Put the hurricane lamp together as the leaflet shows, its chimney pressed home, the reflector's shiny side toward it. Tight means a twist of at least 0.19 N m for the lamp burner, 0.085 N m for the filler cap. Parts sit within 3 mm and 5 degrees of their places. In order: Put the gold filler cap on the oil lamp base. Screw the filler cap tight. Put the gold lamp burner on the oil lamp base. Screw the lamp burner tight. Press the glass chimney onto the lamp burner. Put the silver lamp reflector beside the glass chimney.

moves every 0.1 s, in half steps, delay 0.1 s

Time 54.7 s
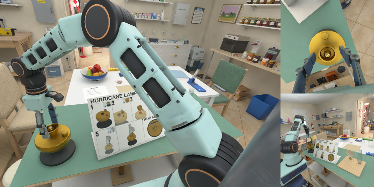C531 R409620361500600500534500406080e484513336

R500500498498392500500
R500500500498392500500
R502500500500396500500
R500500500500414500500
R500500500498438500500
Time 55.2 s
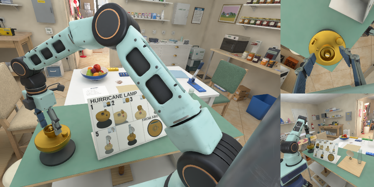C531 R409620361501600500596499473080e487515342

R500502502498468500500
R500500500500490500500
hold
hold
R500500500500502500460
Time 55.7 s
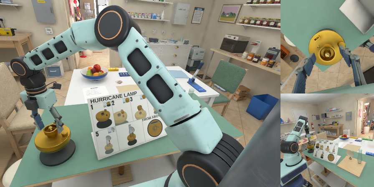C531 R409620361501600499599499488080e487516343

R500500500500502500460
R500500500500500500460
R500500500500500500460
R500500500500500500460
R500500500500500500490
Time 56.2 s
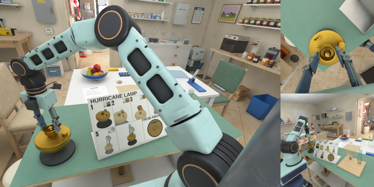C531 R409620361501600499599499487054e487516343

R500500500500504500490
R500500500500522500490
R500500500500546500500
R500500500502576500500
R500500500502598500500
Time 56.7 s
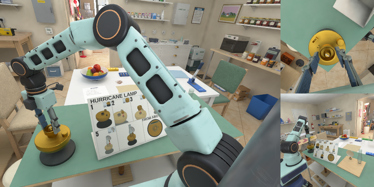C531 R409620361501600499589499455054e486515341

R500500500502606500500
R500500500502608500500
R500500500502608500500
R500500500504608501500
R500500500504608499500
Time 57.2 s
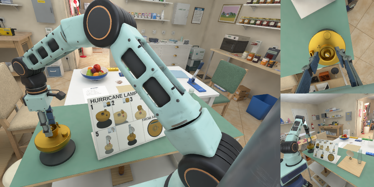C531 R409620361500600499520499402054e484513336

R500500500502608498500
R500500500502610498500
R500500500504608499500
R500500500504608499500
R500500500502610498500
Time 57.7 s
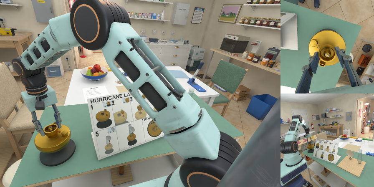C531 R409621361500600499427499431054e481512329

R500500500502608498500
R500500500502610498500
R500500500502610498500
R500500500500608498500
R500500500500608498500
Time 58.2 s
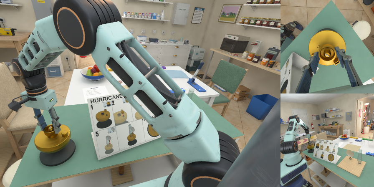C531 R409621361500600500407500536054e476512320

R500500500500608498500
R500500500500610498500
R500500500500610498500
R500500500500608498500
R500498500500604498500
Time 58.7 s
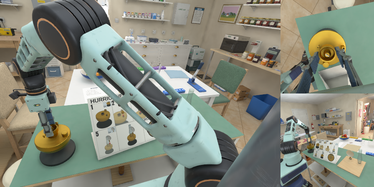C531 R409621361501600500472500596054e473513314

R500498500500586500500
R500498500502562500500
R500498500502534500500
hold
hold
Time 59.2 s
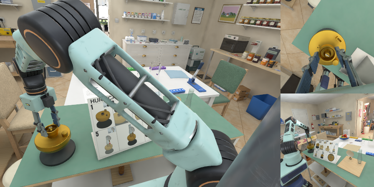C531 R409621361501600499530500595054e470515310

hold
hold
hold
R500496498
hold
hold
R500496498500500500526
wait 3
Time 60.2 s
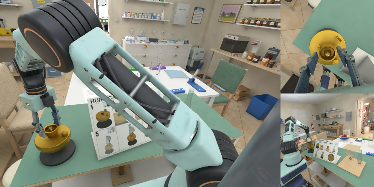C531 R409620360501600499529500596077e470515310

hold
hold
R500502500500488498500
R500502500500468498500
R500500502500442500500
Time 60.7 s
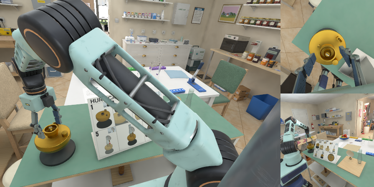C531 R409621360502600500523500597080e470515310

R502498502500418502500
R502500500498402500500
R500500500498396500500
R498500500498398500500
R500500500498398500500
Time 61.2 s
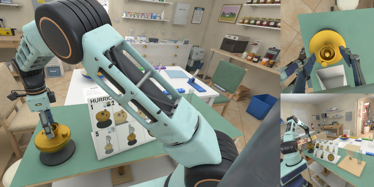C531 R409621361501600500436501577080e474513316

R500500500500396500500
R500500502500396502500
R502500500498398500500
R502500500498398500500
R498500500498396500500
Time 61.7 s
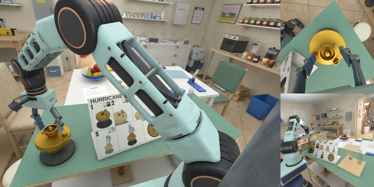C531 R409621361501600501400501501080e477511322

R500500500498396500500
R500500500498396500500
R500500500498396500500
R500500500500396500500
R500502500500398500500
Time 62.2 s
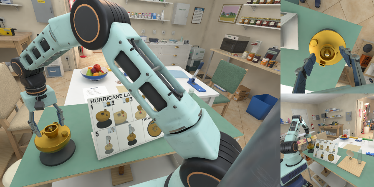C531 R409620361501600500451501413080e481512330

R500500500498410500500
R500500500498428500500
R500500500500454500500
R500500500500480500500
R500500500
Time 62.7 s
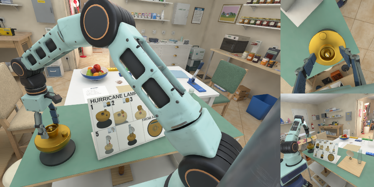C531 R409620361500600500505500400080e483512334

hold
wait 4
R500502500
hold
hold
hold
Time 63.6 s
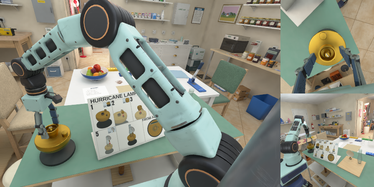C531 R409621361500600500505500400080e483513334

R500500500500500500460
R500500500500500500460
R500500500500500500460
R500500500500500500460
R500500500500500500460
R500500500500500500490
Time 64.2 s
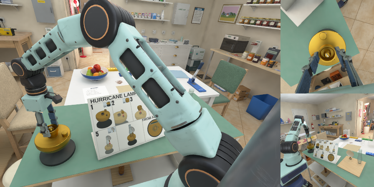C531 R409621361500600500505500400054e483513334

R500500500500500500490
R500500500500500500490
R500500500500512500500
R500500500500532500500
R500500500500556500500
R500500500500582500500
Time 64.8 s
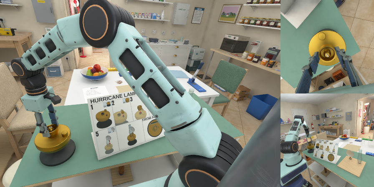C531 R409621361500600500494500400054e483512333

R500500500502598500500
R500500500502602500500
R500500500502602500500
R500500500502602498500
R500500500502602498500
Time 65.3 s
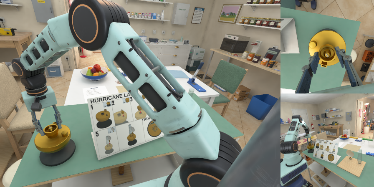C531 R409621361500600500415500448054e479511326

R500500500502602498500
R500500500502602498500
R500500500502602498500
R500500500502602498500
R500498500500602498500
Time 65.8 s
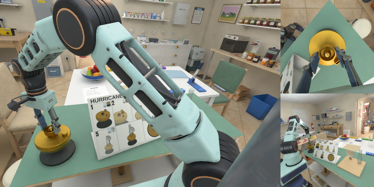C531 R409621361500600500408500540054e475512319

R502498500500602500500
R502498500500602500500
R500498500500602498500
R500498498502602498500
R500498498502592498500
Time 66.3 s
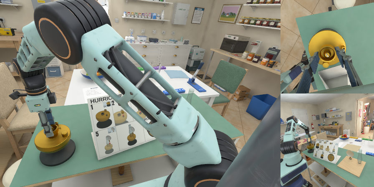C531 R409621361501600499470501595054e473514314

R500498498502570500500
R500498498502546500500
R500498498500522500500
hold
hold
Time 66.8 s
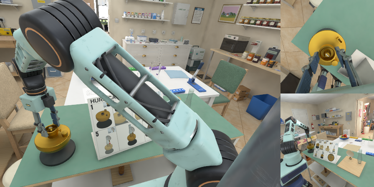C531 R409621361501600500525500597054e470515311

R502500498500500500526
hold
hold
hold
R500500502
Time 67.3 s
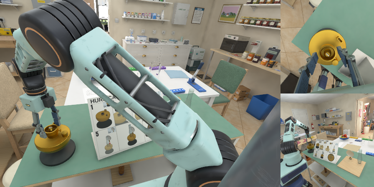C531 R409621360501600500525500597073e471515310

hold
R500498500
R500484500
R500466500
R500458500
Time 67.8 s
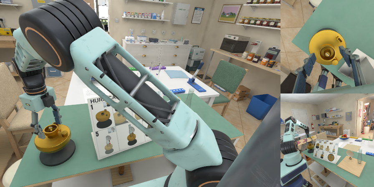C531 R409619361501600500525500597080e471513310

R500460500
R500476500
hold
hold
hold
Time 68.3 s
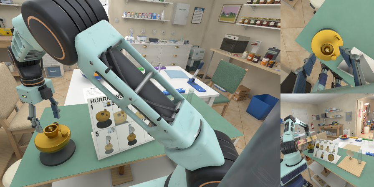C531 R409612361501600500525500597080e473511310

hold
R514496493501502504495
R532492484506506509500e532454466
R559484469508512518500
R582478460512516523500
R598478463512518523500
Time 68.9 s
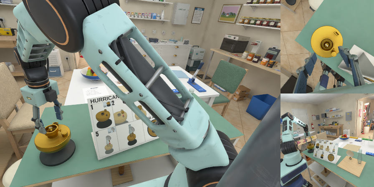C531 R418610356491600505531498595075e486496301

R603482468508518520500
R606488479505520515500
R610488490501520513500
R610492502499518506500
R609494517498518502500
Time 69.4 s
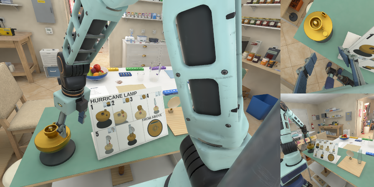C531 R446605350475596514548500588075e516481296

R606498528495518497500
R605500536493518492500
R604500540494518491500
R604500540494518491500
R604500540494518491500
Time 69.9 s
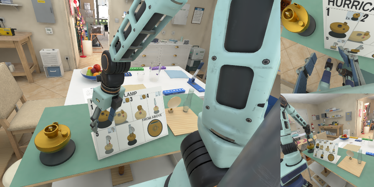C531 R472605358479597513560502580075e529478299

R604502540494518491500
R602502540494520491500
R602500542496518491500
R604500542496518491500
R604500542496518491500
